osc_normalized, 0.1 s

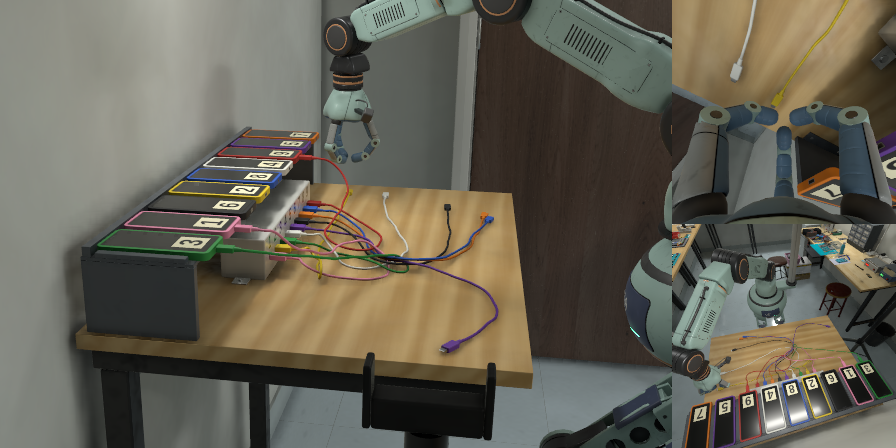R 554 -322 75, 0 -5 -100, 100 5 0, 15, tips 0 -16 133, 13 8 132, -13 8 133. Base. Camera 321 1302 474, 15 -94 -31, -99 -16 1

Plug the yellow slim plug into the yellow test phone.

[0.002, 0.019, -0.073, 0.001, 0.000, -0.007, 0.78, 0.000, 0.000, 0.000, 0.000, 0.000, 0.000, 0.000, 0.000, 0.000, 0.000, 0.000, 0.000]
